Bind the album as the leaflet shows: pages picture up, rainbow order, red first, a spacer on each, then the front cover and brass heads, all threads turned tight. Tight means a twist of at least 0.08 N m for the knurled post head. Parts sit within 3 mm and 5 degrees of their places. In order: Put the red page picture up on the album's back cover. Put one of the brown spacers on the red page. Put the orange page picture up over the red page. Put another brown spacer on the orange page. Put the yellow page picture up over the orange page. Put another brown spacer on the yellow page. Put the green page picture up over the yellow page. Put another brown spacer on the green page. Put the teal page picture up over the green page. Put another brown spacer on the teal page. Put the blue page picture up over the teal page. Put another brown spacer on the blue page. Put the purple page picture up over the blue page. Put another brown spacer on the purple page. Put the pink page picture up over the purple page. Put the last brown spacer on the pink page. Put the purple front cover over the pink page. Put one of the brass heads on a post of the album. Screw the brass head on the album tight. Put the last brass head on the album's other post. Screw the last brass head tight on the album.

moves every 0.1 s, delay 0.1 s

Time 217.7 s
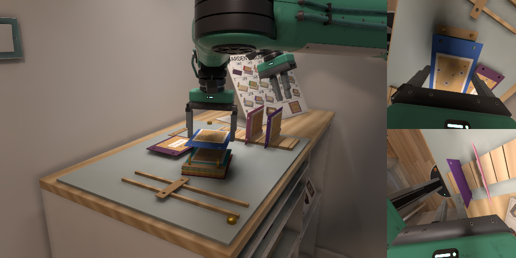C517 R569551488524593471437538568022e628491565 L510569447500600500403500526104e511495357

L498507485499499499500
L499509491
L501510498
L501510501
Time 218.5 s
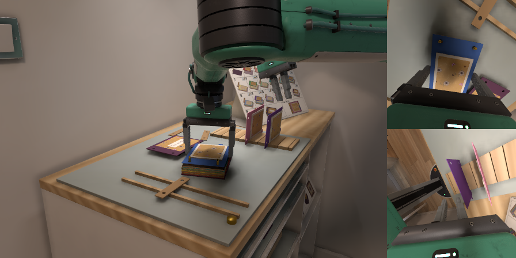C517 R569551488524593471437538568022e628491565 L509578442501600500403501525104e512499352

hold
hold
L502500500500500500510
hold
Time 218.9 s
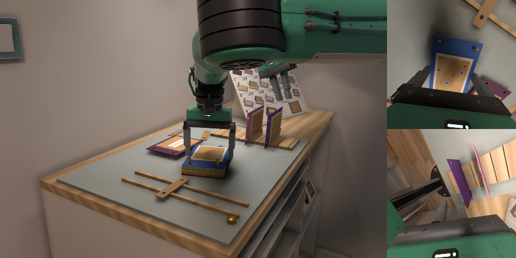C517 R569551488524593471437538568022e628491565 L509579442500600500403500525104e512499352

hold
hold
L501497500
L501492500
L501488500
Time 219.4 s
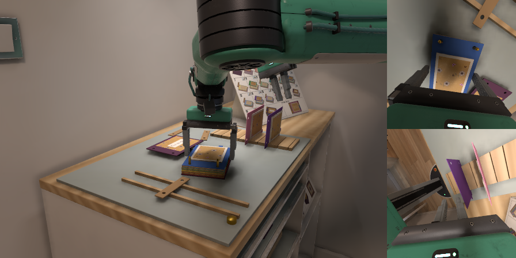C517 R569551488524593471437538568022e628491565 L509579442501600500403501525110e512499352

L501488500e500494501
L501490500e500494501
L501493501
R501499500
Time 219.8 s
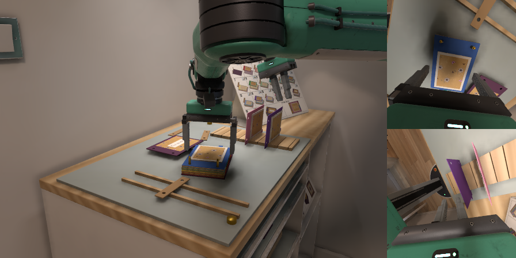C517 R569551488524593471437538568022e628491565 L509575442500600500403500525110e512497352

L501498500
hold
R502500500501500501500 L501498499500500500460
R501500502502498502500 L498496495500501500460
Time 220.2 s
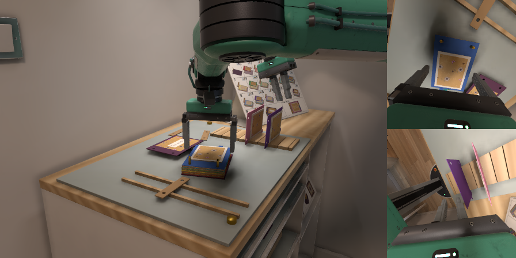C517 R569551488524593471437538568022e628491565 L509574442501600500403501525110e513497352

R501501503504496504500 L494492488500503500460
R501502505507494507500 L488487477500506500460
R500503506509492510500 L482484467500508501469
R500504507510491511500 L479487462500509501500
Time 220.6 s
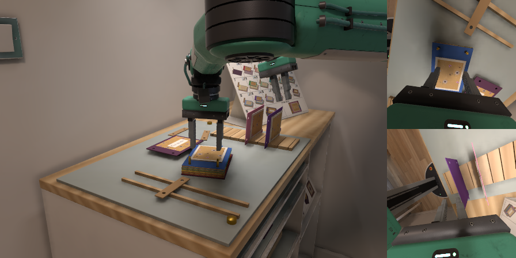C517 R569552489519596478431529567022e628489564 L505571437501600500405501530047e515497346

R500504508510491511500e501487498 L479493461500509500500e514500472
R499503508510491511500 L478499461499509500500
R500502507509492510500 L478505461499510500500
R501502505506494507500 L481510465499509500500
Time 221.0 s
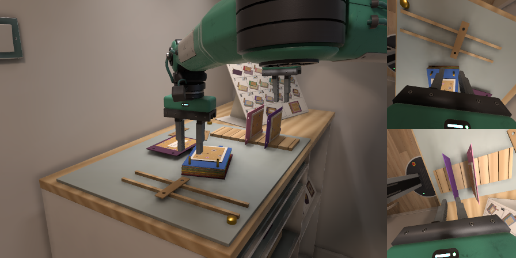C517 R568554492505600495420507559022e628484564 L495568420500600500410500543036e522497332

R501500503503497504500 L485511472500507501500
R501500502502499502500 L490509481500504501500
L495505489500502500500
R502500500500499500500 L498502495500502500500
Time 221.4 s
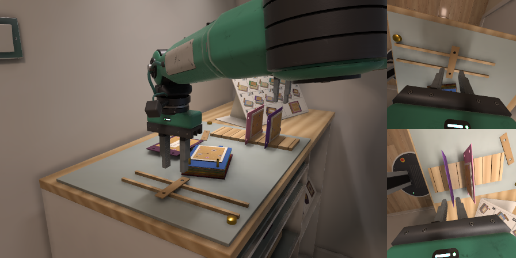C517 R568555494498600501416497554022e629482564 L487573408500600500415500552036e527500325

hold
R501499500
hold
hold
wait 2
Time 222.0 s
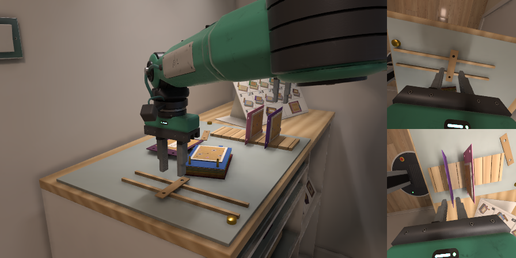C517 R568555494498600501416497554022e629482564 L486574406500600500416500554036e527500324

R502506500 L502505500
R502513501 L502511501
R502519501 L501516501
R501522500 L501517501
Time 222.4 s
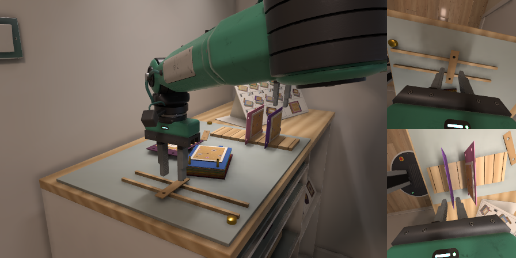C517 R568559494498600501416497554022e628484564 L487577407500600500416500554036e527501324

R501518500 L501513500
R501511500 L501508500500500501500
R502505500 L502503500
hold
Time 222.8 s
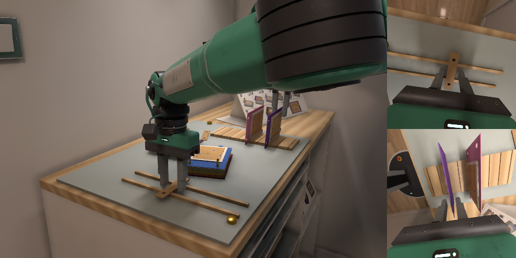C517 R568566494498600501416497554022e627488564 L487583407500600500416500554036e526502326

hold
hold
R501499500500500500478 L501499500500500500479
hold
hold
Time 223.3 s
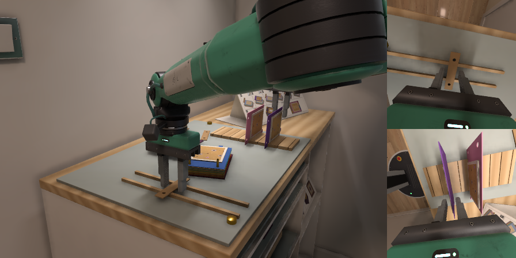C517 R568566494498600501416497554021e627489564 L487583407500600500416500554029e526502326

hold
hold
L501498500500500500492
R501494500 L501493500
R501486500 L501485500e500495501
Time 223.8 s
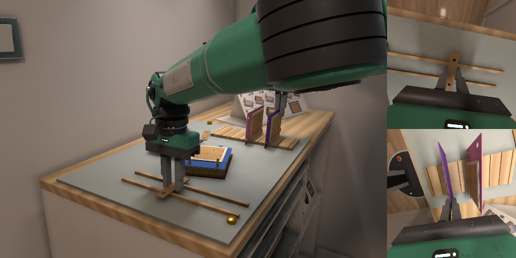C517 R568566494498600501416497554004e627488564 L487583407500600500416500554021e526502326

R502476500499501499500 L504480503500504500500e500494501
R502468498498502498500 L507479508500510500500e498496503
R502471495495505495500 L508481512500514500500e496496506
R503483492492508492500 L509484513500517500500
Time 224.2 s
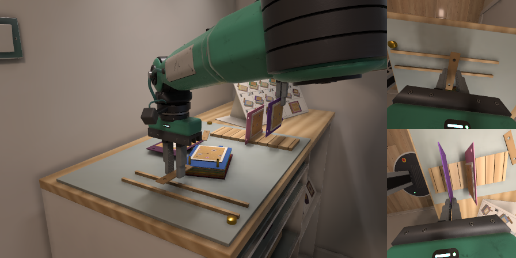C517 R568555493500600499417501556004e628484564 L488575409500600500421500562021e526500325

R503493490490509490500 L510486514500518500500
R503496489490509489500 L511487515500518500500
R503496489490509489500 L511488516500519500500
R502495489490510489500 L511490515500518500500
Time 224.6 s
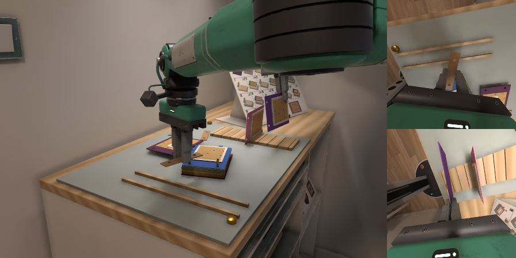C517 R569552489515597483427522565004e627486564 L492569415500600500441500581021e525499328

R502495489489510489500 L512492516500518500500
R503495489489510490500 L512493517500518500500
R503494489488510491500e501512502 L512494517500518499500
R502494489488509491500 L512494517500519499500e491494516
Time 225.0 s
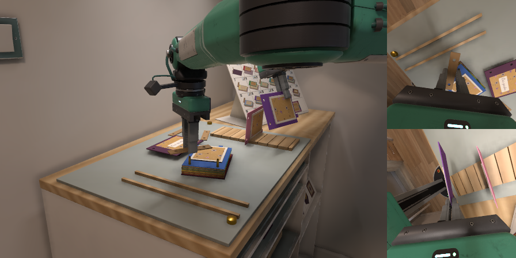C517 R569550484526590465443544569004e626492564 L497566422500600500466500594021e522498332

R501494489487509491500 L513496517500519500500e491493517
R501494488487510492500 L513498517500518500500
R501494489487510492500 L512500517500518500500
R500493489487509493500 L511502517500518500500
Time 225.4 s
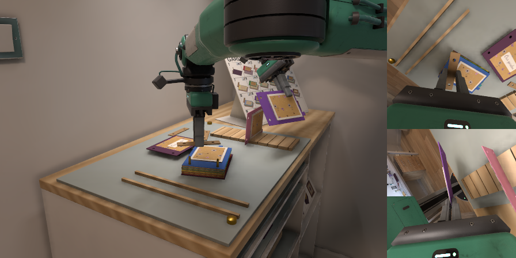C517 R569547479530577444460564566004e628498565 L502565429501600499494501600021e519496338

R500494489487509493500 L511504516501517500500
R500494490488509494500 L511504515501516500500
R501495492490507496500 L509503512500513500500
R502496495494504498500 L507502508500509500500
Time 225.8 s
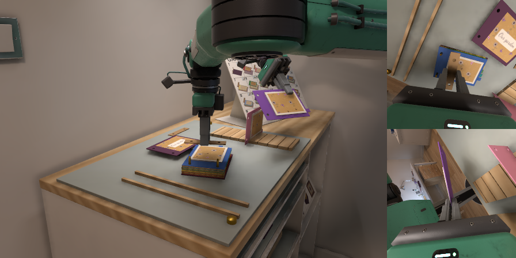C517 R568545474529562427475578557004e630506567 L506567436500600500520500598021e516496344

R501498498497502499500 L504501504500504500500
R501499499498501500500 L503500501500502500500
L502499500
R502499500500500500500
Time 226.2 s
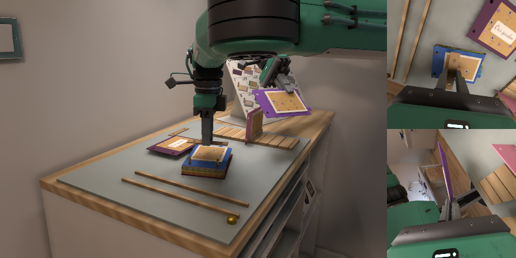C517 R568545473527558423478581554004e632509568 L507568437501600500526500597021e515496346

hold
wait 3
L499500491500500501500
L496501481
L495503473501499501500e511501478
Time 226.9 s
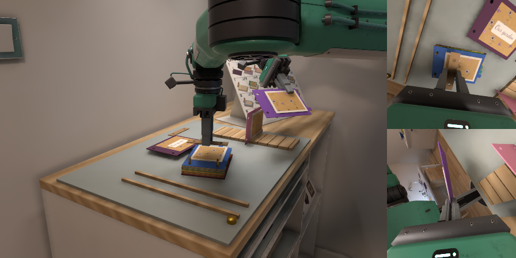C517 R568545473527558423478581554004e632509568 L507568436500600500526500597021e515496345

L494505472
L497507482500500501500
L500510494499500501500
L501511500
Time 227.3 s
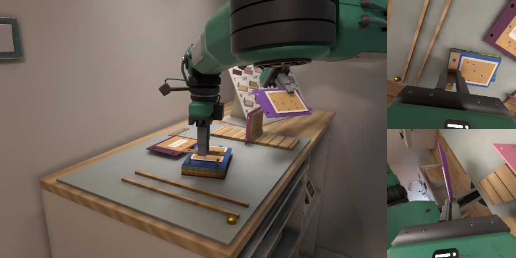C517 R568544473527558423478581554004e632509568 L504571426499600501525500597021e520497335

L501510501
L501511500
L501510499
L502506499
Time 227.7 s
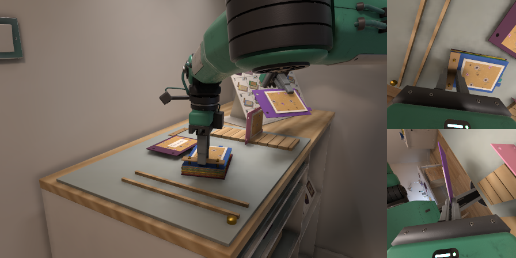C517 R568545473527558423478581554004e632509568 L504576426499600500525500597021e519499336

L502502500
hold
hold
L501499500500500500510
